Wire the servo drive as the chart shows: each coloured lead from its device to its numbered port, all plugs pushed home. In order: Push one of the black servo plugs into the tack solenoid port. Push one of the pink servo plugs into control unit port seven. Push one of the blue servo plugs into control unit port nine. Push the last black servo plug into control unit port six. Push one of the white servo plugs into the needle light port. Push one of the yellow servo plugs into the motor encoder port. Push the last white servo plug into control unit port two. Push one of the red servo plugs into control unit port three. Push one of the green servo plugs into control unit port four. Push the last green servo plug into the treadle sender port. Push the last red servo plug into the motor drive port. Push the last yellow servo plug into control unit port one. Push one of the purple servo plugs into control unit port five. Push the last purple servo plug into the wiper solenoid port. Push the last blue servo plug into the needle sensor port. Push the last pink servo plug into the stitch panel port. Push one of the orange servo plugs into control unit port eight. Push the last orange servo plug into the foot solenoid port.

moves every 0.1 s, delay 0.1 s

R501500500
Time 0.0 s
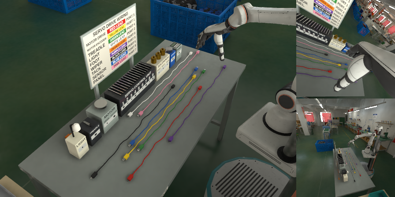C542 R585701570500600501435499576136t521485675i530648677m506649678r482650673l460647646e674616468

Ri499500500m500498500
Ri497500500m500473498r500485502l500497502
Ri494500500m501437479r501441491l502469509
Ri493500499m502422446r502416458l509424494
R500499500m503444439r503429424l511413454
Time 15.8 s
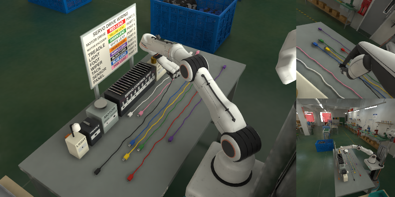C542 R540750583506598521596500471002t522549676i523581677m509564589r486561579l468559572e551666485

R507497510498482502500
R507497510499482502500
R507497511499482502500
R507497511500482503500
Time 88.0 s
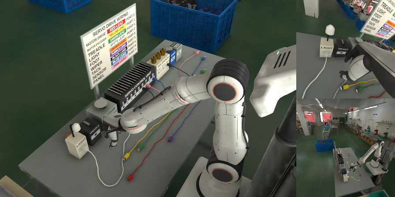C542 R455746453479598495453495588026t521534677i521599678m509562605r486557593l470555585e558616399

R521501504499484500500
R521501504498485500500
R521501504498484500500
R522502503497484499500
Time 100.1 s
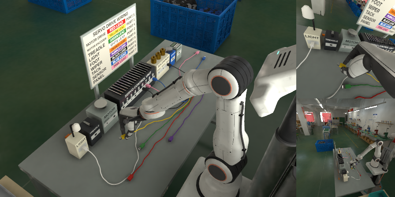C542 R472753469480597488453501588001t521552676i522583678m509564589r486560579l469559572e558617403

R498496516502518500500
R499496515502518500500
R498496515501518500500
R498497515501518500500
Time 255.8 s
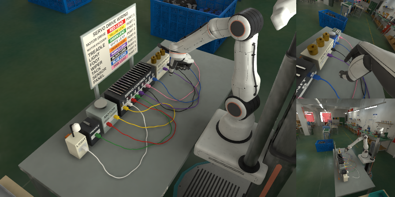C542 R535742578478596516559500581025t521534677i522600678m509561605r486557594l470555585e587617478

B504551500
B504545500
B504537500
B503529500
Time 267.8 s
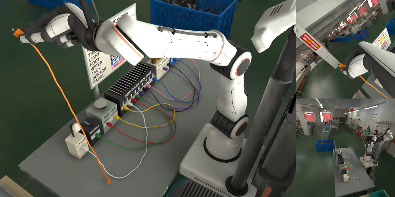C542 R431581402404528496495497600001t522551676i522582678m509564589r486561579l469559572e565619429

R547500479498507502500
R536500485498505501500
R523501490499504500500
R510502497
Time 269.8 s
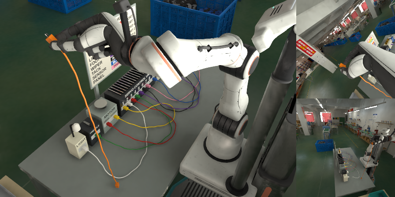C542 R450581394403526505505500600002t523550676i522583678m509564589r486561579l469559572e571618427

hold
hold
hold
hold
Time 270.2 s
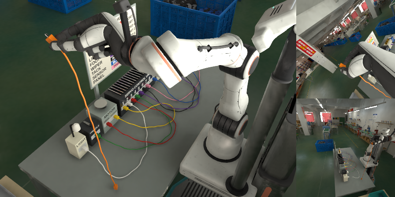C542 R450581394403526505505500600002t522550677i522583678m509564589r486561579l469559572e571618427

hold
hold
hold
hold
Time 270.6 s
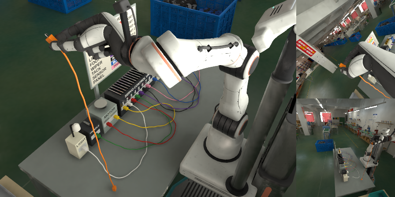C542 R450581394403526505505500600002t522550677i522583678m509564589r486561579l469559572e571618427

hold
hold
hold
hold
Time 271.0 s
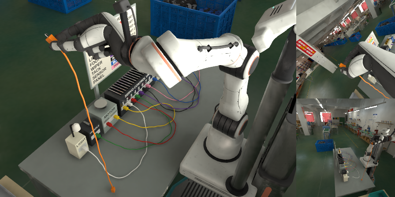C542 R450581394403526505505500600002t522550677i522583678m509564589r486561579l469559572e571618427

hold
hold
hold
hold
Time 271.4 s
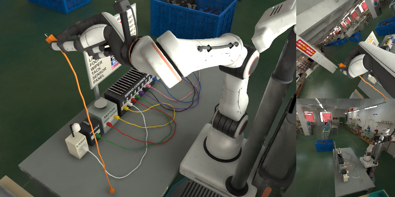C542 R450581394403526505505500600002t522550677i522583678m509564589r486561579l469559572e571618427

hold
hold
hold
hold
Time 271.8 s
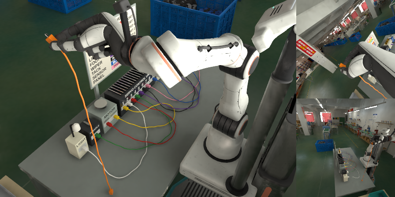C542 R450581394403526505505500600002t522550677i522583678m509564589r486561579l469559572e571618427

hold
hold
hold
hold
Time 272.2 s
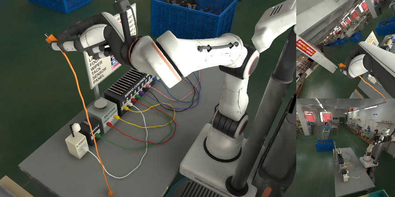C542 R450581394403526505505500600002t522550677i522583678m509564589r486561579l469559572e571618427

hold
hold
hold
Rt500510497
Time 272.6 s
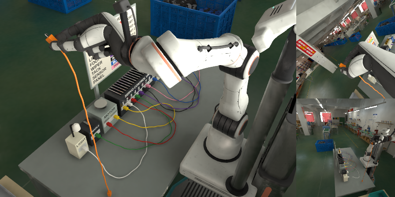C542 R450581394403526505505500600002t522550677i522583678m509564589r486561579l469559572e571618427

hold
hold
hold
R506507512499503496500
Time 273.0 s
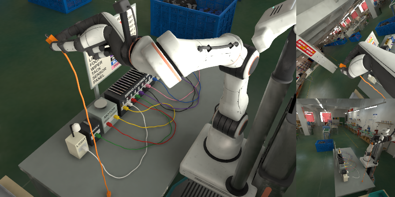C542 R450581394403526505505500600002t521550677i522583678m509564589r486561579l469559572e571618427

R511514524499505492500
R515520533499507489500t503511497i502489497
R519526538498509487500t503513496i502487496
R520528539498509486500t503515495i503485495
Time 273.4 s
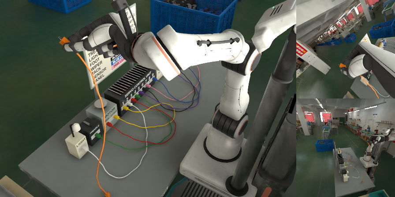C542 R457590408409540514515500599002t522550677i523582678m509564589r486561579l469559572e575616433

R520527540498508487500t503517494i503483494
R520526541499507489500t503519494i503481493
R521525541499505491500t503521493i503479492
R522525542499505493500
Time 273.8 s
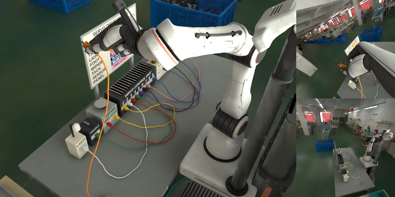C542 R465603425418553520523499597001t522551676i523582678m509564589r486561579l469559572e584615442

R523525544499505494500
R522525543499506494500
R522525543498507494500
R522526543498507494500
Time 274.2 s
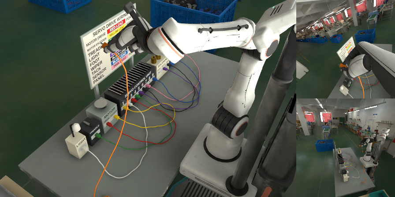C542 R474613441422558524529499596001t522551676i523582678m509564589r486561579l469559572e593616450

R522526542498507495500
R521528541498507494500
R520530539498507493500
R518532538498506492500
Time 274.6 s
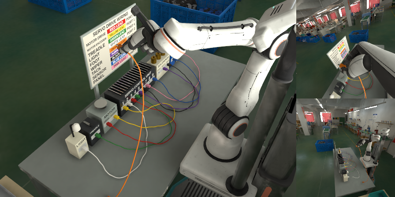C542 R483625459429565528537499593001t521551676i523582678m509564589r486561579l469559572e605618455

R517533536499505492500
R517535536499506491500
R517536536498506491500
R516536535497507491500
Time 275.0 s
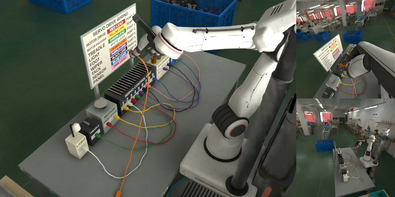C542 R491641475439573531543497590001t521551676i523582678m509564589r486561579l469559572e614621453

R516536535497507491500
R516536536496508491500
R516536536496509492500
R516536535495509492500
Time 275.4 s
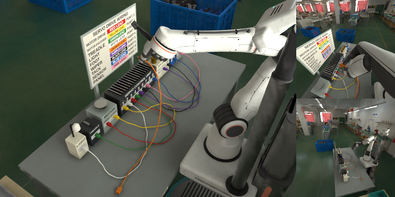C542 R499660492454583532553497585001t521551676i523582678m509564589r486561579l469559572e617621445

R516537536495509493500
R515537536495509493500
R515537536495509494500
R513537535497507494500
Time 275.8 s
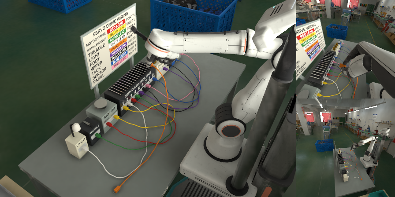C542 R506676508466589529562498578001t521551676i523582678m509564589r486561579l469559572e611619438

R511538535499505494500
R508539535502502495500
R507541535504499496500
R506541534505497496500t505521493
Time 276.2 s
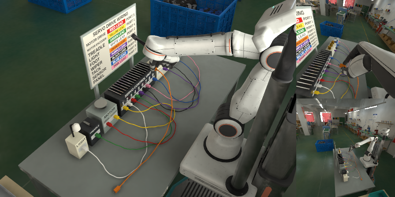C542 R510692521473592530565494576001t521551676i523582678m509564589r486561579l469559572e604618436

R504540534505496497500
R504541534504496498500
R504542535503497499500
R504541535501497500500
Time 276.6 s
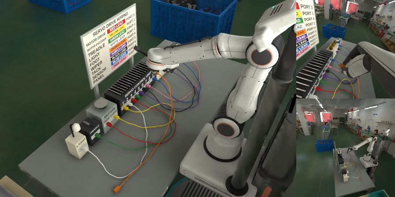C542 R512712538475591533559488579001t522551676i523582678m509564589r486561579l469559572e591616440

R505541535500497501500
R505541535499498502500
R505540535498498503500
R505541536496499505500
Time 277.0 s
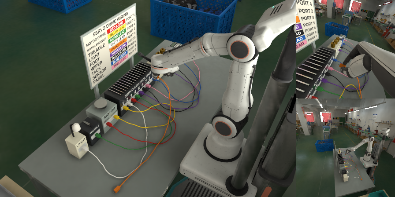C542 R513728552473592529557491582001t522551676i523582678m509564589r486561579l469559572e582615446

R504541535496499506500
R501542533495499505500
R496541530495499504500
R494536524496500503500
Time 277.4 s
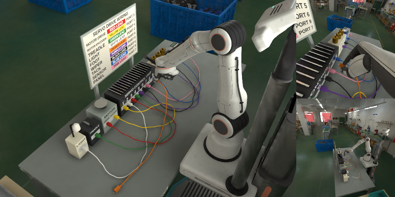C542 R513749568465592519555503584001t522551676i523582678m509564589r486561579l469559572e567620466

R493527516498500501500
R495513508
hold
hold
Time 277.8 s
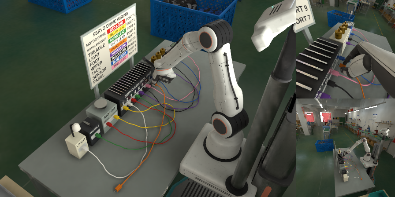C542 R511756572464592517555506584001t522551676i523582678m509564589r486561579l469559572e563623473

R500499499t503515495i502486495
Rt503509497i501491497
hold
R500499499t502510497
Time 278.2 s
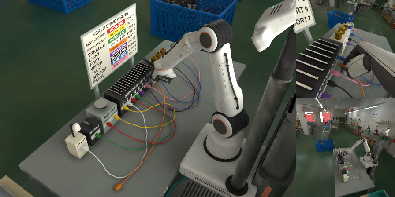C542 R511756572464592518555505584002t523550676i523582678m509564589r486561579l469559572e563623473

R500499498i501491497
hold
hold
hold
R499498500500498501500
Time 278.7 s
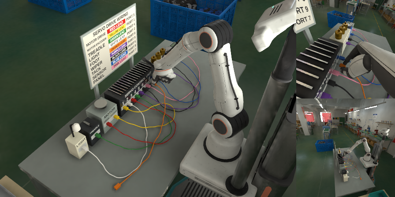C542 R511756572464592518555505584002t523550676i522582678m509564589r486561579l469559572e563623473

R497497500500496501500
R498497499500497500500
hold
hold
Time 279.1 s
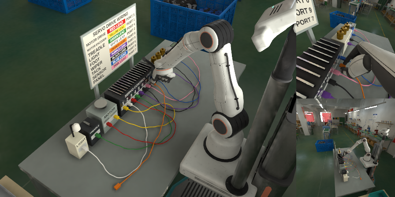C542 R510755571463592516552506586002t523550676i522582678m509564589r486561579l469559572e563623472

Rt500510497
hold
R500500501500499500500
hold
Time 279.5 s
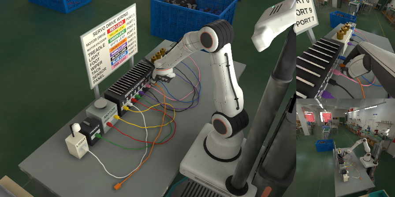C542 R509755572463592516551505586002t522550676i522582678m509564589r486561579l469559572e563623473

R499500502
R497499502
R496499502
R496499502
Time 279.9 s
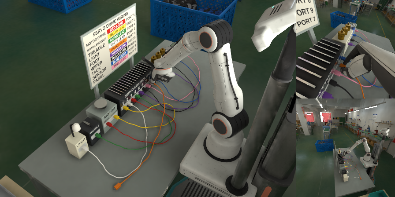C542 R508755573463592516551506586002t522550676i522583678m509564589r486561579l469559572e563624473

Rt502511497i502489497
Rt503513497i502487496
Rt503515496i502485495
Rt503517495i503483494
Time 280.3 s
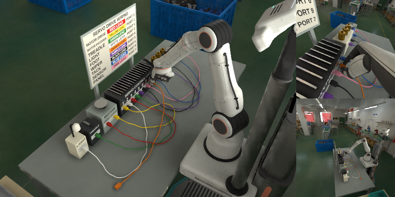C542 R508755573463592516551506586001t521551676i522583678m509564589r486561579l469559572e562624474

Rt504522493i504478492
R498500501501500501500t504527490i505473489
Ri505472489
R497500501501501502500t505528489
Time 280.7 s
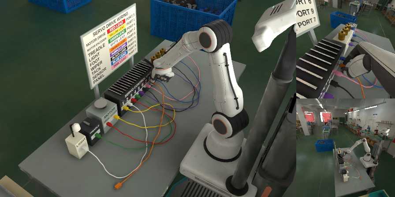C542 R508755573463591516551505586000t521552676i523582678m509564589r486561579l469559572e562624474

R496500501501501502500t505527490i504471488
hold
R496500501501501501500
R495500502
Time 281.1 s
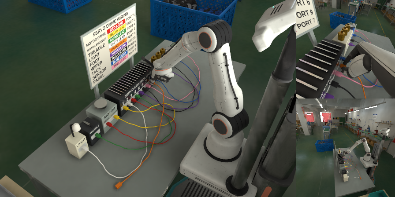C542 R508755573462591518553505585000t520552676i522582678m509564589r486561579l469559572e562624474

R494500502
R494500502
R494500503t508527490
R494501503
